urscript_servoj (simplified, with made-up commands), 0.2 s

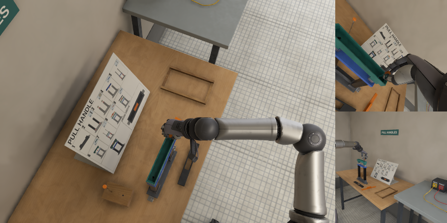R joints 122 58 63 100 -92 -53 30, 568 -187 321, 4 0 -100, 97 25 4, 7, tips 13 31 104, 18 50 106, 4 50 106, -8 34 55. Torso joints 782. Base. Camera 386 81 1349, 22 -30 -93, -78 -62 1
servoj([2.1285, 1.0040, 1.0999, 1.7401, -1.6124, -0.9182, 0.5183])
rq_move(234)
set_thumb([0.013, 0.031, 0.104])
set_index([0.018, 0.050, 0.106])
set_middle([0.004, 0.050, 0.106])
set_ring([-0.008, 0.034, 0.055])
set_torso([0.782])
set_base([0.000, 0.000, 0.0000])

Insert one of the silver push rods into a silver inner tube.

servoj([2.1113, 1.0061, 1.0821, 1.7507, -1.6386, -0.8883, 0.5369])
rq_move(255)
set_thumb([0.013, 0.040, 0.101])
set_index([0.018, 0.045, 0.104])
set_middle([0.004, 0.046, 0.104])
set_base([0.000, 0.000, 0.0001])
